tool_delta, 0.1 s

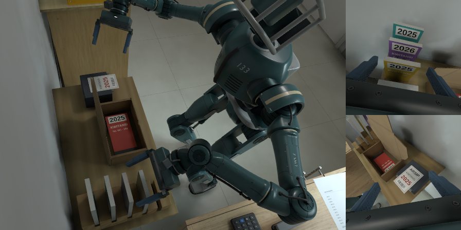R -111 813 806, -17 65 -74, -97 0 22, 110. L 24 804 271, -78 57 -27, -32 0 95, 110. Base. Camera 1036, 14 84 53, 99 -16 0

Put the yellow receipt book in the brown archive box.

R500500500 L491499522501500499493 B500500500
